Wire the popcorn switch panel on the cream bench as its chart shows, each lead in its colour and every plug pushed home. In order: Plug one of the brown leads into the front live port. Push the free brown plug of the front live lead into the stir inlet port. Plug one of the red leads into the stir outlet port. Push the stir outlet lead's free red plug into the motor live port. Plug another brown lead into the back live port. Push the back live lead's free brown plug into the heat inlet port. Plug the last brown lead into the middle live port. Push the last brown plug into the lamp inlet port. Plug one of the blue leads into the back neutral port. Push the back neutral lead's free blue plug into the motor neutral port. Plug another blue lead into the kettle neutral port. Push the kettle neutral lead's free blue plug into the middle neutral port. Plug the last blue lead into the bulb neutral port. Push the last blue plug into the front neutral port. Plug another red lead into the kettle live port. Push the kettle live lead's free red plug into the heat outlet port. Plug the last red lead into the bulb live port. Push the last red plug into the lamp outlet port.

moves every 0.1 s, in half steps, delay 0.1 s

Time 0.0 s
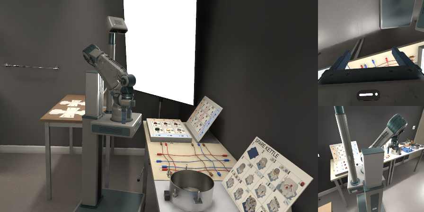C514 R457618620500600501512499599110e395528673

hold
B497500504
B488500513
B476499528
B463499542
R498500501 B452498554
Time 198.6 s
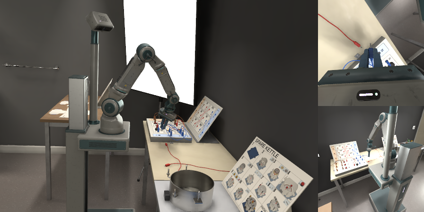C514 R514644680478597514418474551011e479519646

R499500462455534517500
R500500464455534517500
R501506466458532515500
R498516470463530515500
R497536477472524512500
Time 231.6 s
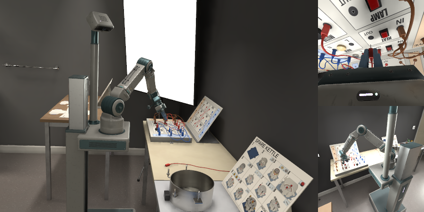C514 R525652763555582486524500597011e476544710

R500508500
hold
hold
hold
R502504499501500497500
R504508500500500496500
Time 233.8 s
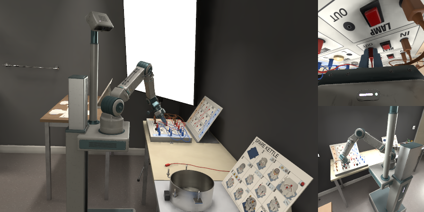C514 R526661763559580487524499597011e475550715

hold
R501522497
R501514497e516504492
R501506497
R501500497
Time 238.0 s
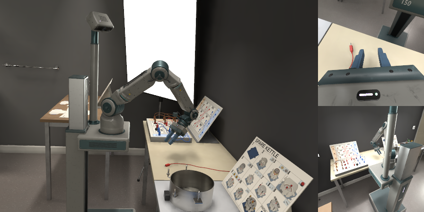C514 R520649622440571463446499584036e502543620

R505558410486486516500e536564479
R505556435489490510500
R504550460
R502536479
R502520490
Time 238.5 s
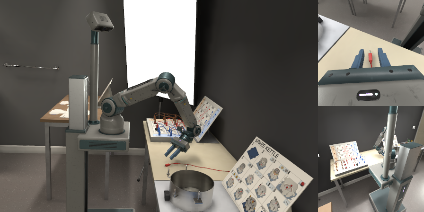C514 R521662601436558450438499579036e510557615

hold
R502502499
hold
hold
R498508501500498500487
R496518500
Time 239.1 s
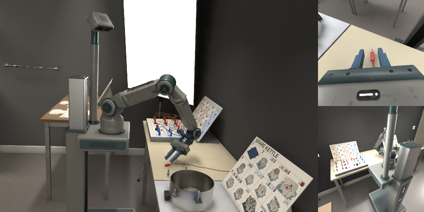C514 R522665600436558449438500578036e511559614

R496528500499498503500
R497532499
R500528500500498500500
R500518500
hold
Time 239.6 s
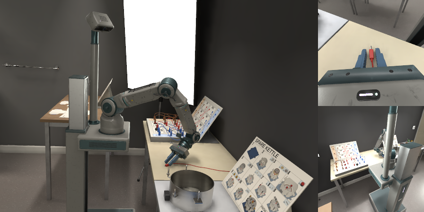C514 R521671600436557448437500577023e514564615

hold
R500500500
R500500500500500500477
hold
hold
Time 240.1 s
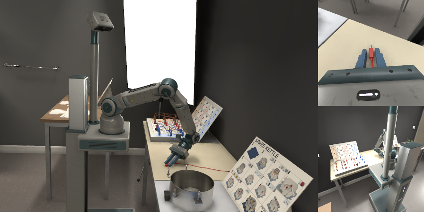C514 R521672600437557448436500577011e514565615

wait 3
R504486500
R511468499503502496500
R524442499506508490500e471454488
R534420501512514485500e457438482
R548400502518520477500e443426480
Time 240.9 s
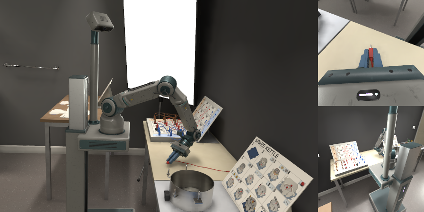C514 R523666600438560450438500578011e511560614

R558392504520526469500e435422482
R568390506521530462500e435430484
R579394505522532460500e444444486
R589400506519530459500e454460490
R595404505517530460500
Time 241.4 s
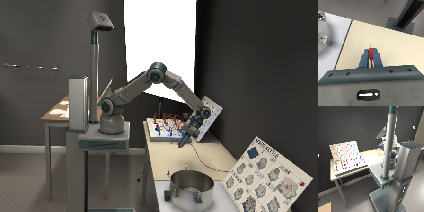C514 R538640601449583475457500590011e496542610

R602408506515532459500
R608412505513532455500
R615418504510530454500
R618422502508530453500
R627428502506532454500
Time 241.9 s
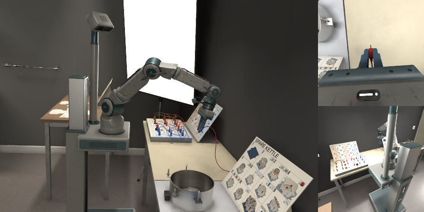C514 R564616603480598496482500598011e491538610

R633432501503532453500e527520509
R638440501500530455500e538530512
R641444499497530454500
R642440497494532454500
R633430497491532453500
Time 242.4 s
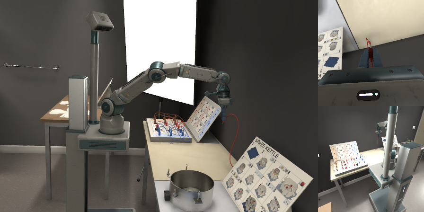C514 R598599603519598499509500600011e500544613

R601408504489530456500
R559392519488526463500
R495392547491522473500
R438414572495516487500
R398446586501508502500
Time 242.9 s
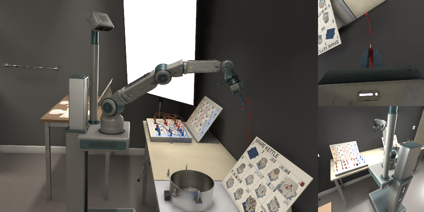C514 R618576607548586483533500595011e503543624

R388474589506502515500e412420525
R388494589506500521500e422440524
R387498587507500523500
R384496589507500523500
R385496591509498522500
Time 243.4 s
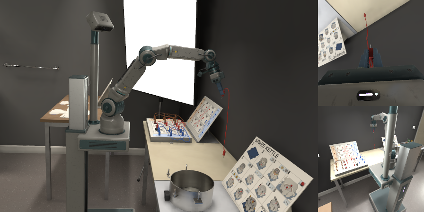C514 R591568628540590484536500593011e480521632

R386500590509498522500
R386506588509500522500
R386532590508500525500
R392562591507498523500
R412580595508498520500
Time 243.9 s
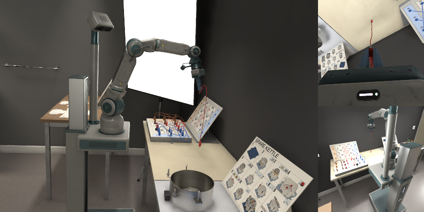C514 R562570651524597491537500593011e462512641

R434582599506500515500
R455584602503500505500
R468586604498500496500
R473570613494500485500
R474552619491500478500e512504528
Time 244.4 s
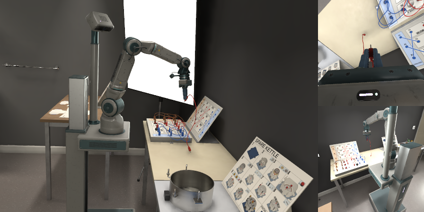C514 R546591676516599493537500593011e459511646

R472544625491498473500
R470550621491498473500
R469562619491500473500
R469574615491500473500
R470586608492500475500
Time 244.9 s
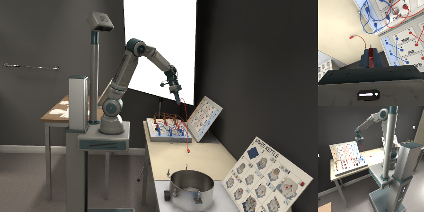C514 R540605706537592485536501593011e465514656

R468596600493500477500e565546588
R467604593493500481500e565558597
R467610589494500485500e559568602
R466614587
R467614584
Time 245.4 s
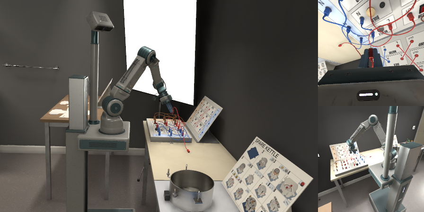C514 R532629732553582479536501593011e481526679

R477606557
R489590526500500500500
R497558504
R500530500
R500510500
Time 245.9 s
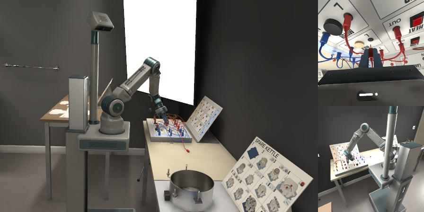C514 R527654744554582479536501593011e488542697

hold
hold
R502504499
R504508498
R505512497
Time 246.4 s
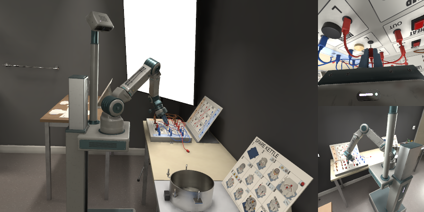C514 R527656744554582479536500593011e488543698

R504510498e510508497
R502514499
R500518500
R500522500
R500526500
